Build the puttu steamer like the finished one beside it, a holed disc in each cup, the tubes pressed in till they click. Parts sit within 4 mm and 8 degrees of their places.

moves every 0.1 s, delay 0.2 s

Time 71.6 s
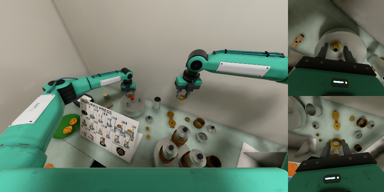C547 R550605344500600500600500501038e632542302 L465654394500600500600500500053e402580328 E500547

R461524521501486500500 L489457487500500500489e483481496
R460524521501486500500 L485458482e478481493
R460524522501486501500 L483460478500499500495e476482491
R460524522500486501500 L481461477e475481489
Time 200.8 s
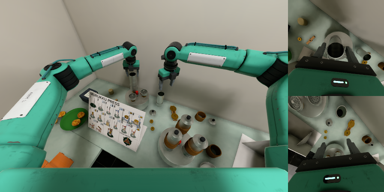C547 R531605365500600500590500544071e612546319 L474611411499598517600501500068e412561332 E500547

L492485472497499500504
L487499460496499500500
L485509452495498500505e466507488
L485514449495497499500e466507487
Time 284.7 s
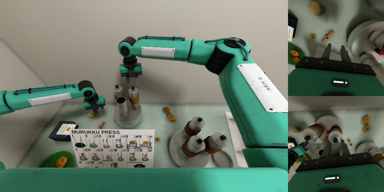C547 R482597363500600501599500513042e573539332 L423638343500600500595500532033e351562288 E500547

R542495483500507501513 L515450499
R543498483500507500500 L520453499e510480513
R542499482499508499512 L527458499
R541500482499508499500 L534463499
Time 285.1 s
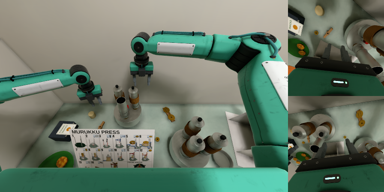C547 R496593357499600501600501504067e586537329 L426618343500600500595499532033e351556289 E500547

R542501483500507500504e538500483 L540469499
R542501483500507500500 L545475498
R540501483500507500500 L546481498
R535502484500506500500 L544486498
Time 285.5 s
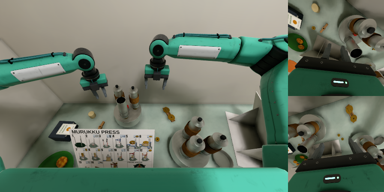C547 R517594349500600501600500491083e608537320 L442601343500600500595500532033e362546302 E500547

R527501488499505500500 L536490499
R517500492 L523493499e521492515
R508499495500501499500 L511496499
L503498498501500500500
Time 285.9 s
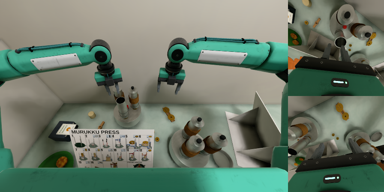C547 R530595343499600500598501482083e619539313 L459595343500600500595500533033e373542311 E500547

hold
hold
hold
hold
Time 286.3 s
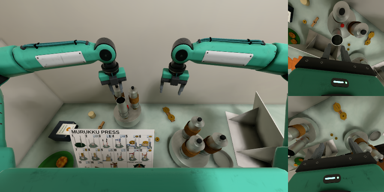C547 R532594343500600500598500482083e620538312 L462594343500600500595500533033e374541312 E500547

L500500499
hold
L499500499
hold
hold
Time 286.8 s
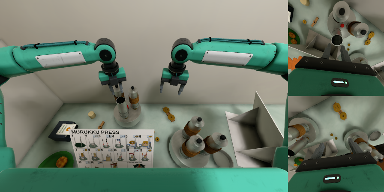C547 R532594343500600500598500482083e620538312 L461595343500600500595500533033e374541312 E500547

hold
B500498500
B501493498
B502485497
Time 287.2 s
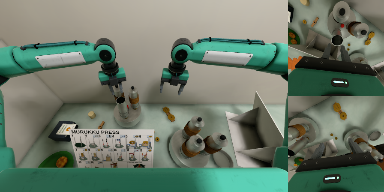C547 R532594343500600500598500482083e620538312 L461595343500600500595500533033e374541312 E500547

B502477495
B503470493
B504463491
B504457490
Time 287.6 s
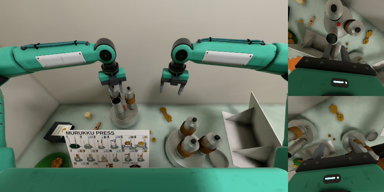C547 R532594343500600500598500482083e619538312 L462595343500600500595500533033e373541311 E500547

B504451489
B505446488
B506441487
B506437485
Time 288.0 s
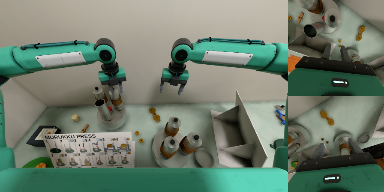C547 R532594343500600500598500482083e620538312 L461595343500600500595500533033e375541312 E500547

B506434484
B506432484
B506431484
B506431484
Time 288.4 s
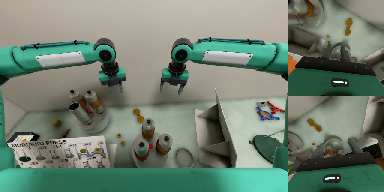C547 R532595343500600500598500482083e615538312 L461595343500600500595500533033e370541311 E500547

B506431485
B506432485
B506435485
B506439485
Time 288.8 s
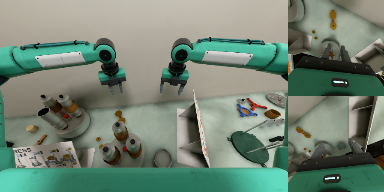C547 R532594343500600500598500482083e620538312 L461595343500600500595500533033e374541312 E500547

B505443487
B505447488
B505453489
B504459490
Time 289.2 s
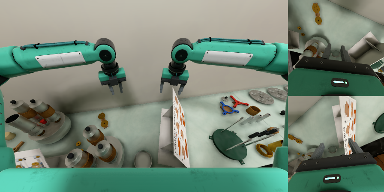C547 R532595343500600500598500482083e616538312 L461595343500600500595500533033e370541311 E500547

B503465492
B503472494
B502480496
B501488497
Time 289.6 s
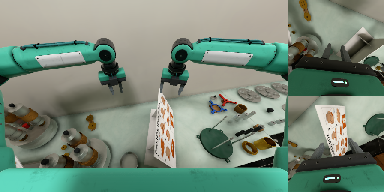C547 R531595343500600500598500482083e617538312 L461595343500600500595500533033e371541311 E500547

B501495499
B501496499
B503490498
B506482496
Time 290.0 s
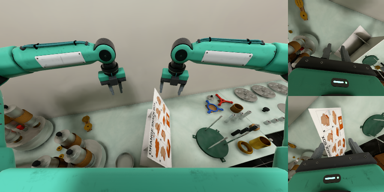C547 R531594343500600500598500482083e619538312 L461595343500600500595500533033e373541312 E500547

B509474494
B511467492
B513461491
B515455490
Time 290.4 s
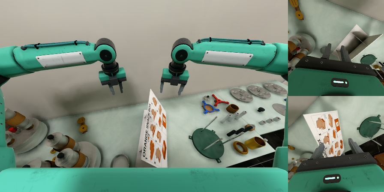C547 R532594343500600500598500482083e619538312 L462595343500600500595500532033e373541311 E500547

B517450489
B518445488
B519441486
R503500499 B520438486
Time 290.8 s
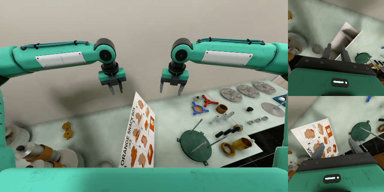C547 R532594343500600500598500482083e617538312 L461595343500600500595500533033e371541310 E500547

B521436485
B521434485
B522434485
B522435485
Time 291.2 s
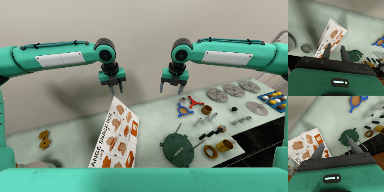C547 R532595343500600500598500482083e616538312 L461595343500600500595500533033e370541310 E500547

B521436485
B520437486
B519440486
B518445487
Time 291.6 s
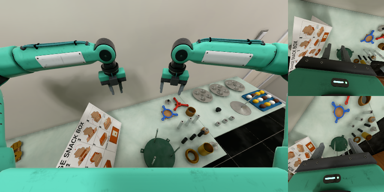C547 R532595343500600500598500482083e616538311 L461595343500600500595500533033e370541310 E500547

B517450488
B515454490
B513460491
B511467492
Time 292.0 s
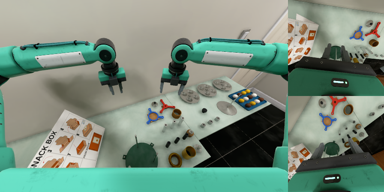C547 R532595343500600500598500482083e619538312 L461595343500600500595500533033e373541312 E500547

B509473494
B507480496
B504488497
hold
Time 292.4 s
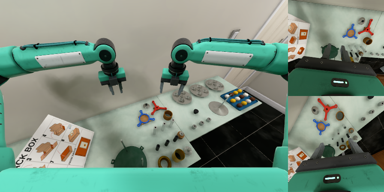C547 R531595343500600500598500482083e619538312 L461595343500600500595500533033e373541312 E500547

hold
hold
hold
hold
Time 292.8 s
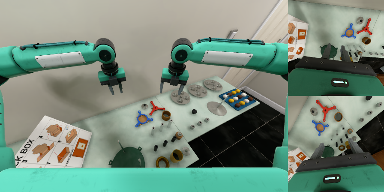C547 R532594343500600500598500482083e620538312 L461595343500600500595500533033e374541312 E500547

hold
hold
hold
hold
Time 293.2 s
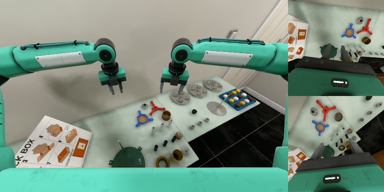C547 R532595343500600500598500482083e620538312 L461595343500600500595500533033e374541312 E500547

L503504502
L507510507500501500500
L513520513500503500500
L519528519500504500500
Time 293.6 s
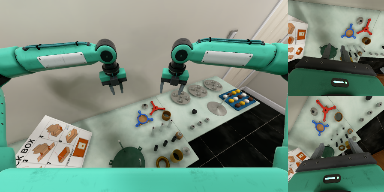C547 R532595343500600500598500482083e620538312 L463597345500600500595500532033e375542314 E500547

L522533523500505500500
L524536524500505500500
L524537525501505500500e530519519
L524536525501505499500e530518517
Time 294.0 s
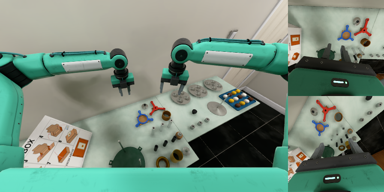C547 R532595343500600500598500482083e620538312 L470609353500600500597500526033e382548319 E500547

L524536525501505499500e532519516
L524537525501505500500
L524537525501505500500
L524537525500504499500
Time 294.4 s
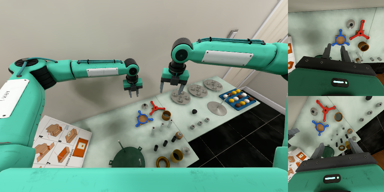C547 R532594343500600500598500482083e620538312 L482628366499600500598501518033e399558328 E500547

L523538525500504499500
L522538524501505500500e536523507
L521540522501505500500e538525505
L519541520501505499500e535528502
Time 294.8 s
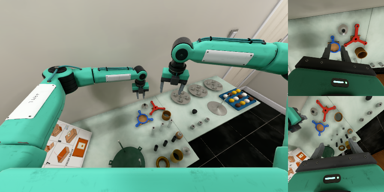C547 R532594343500600500598500482083e620538312 L492643376500600499599500512033e410566332 E500547

L512542513501504499500e528527500
L505539506e520524498
L501529501501501500500
L500517499
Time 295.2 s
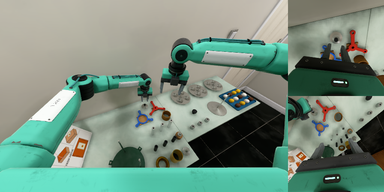C547 R532595343500600500598500482083e619538312 L498664384500600499600500505033e426580332 E500547

L500508499
hold
hold
hold
